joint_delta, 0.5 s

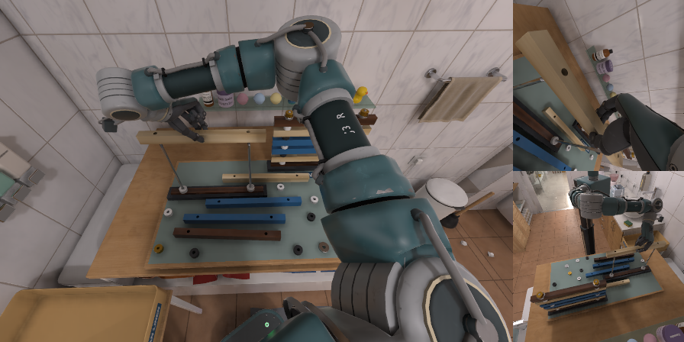R joints 108 25 -107 93 68 -109 80, 571 -140 1166, -25 -44 -86, 87 -49 0, 18, tips 16 31 124, 23 65 125, 6 65 125, -10 43 56, -22 41 51. Torso joints 802. Base. Head -32 50. Camera 121 -44 1519, 55 -34 -76, -53 -85 0

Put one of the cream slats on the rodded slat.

R438480424497468577574485t500523491i499489497m500487494r500500500l501499500
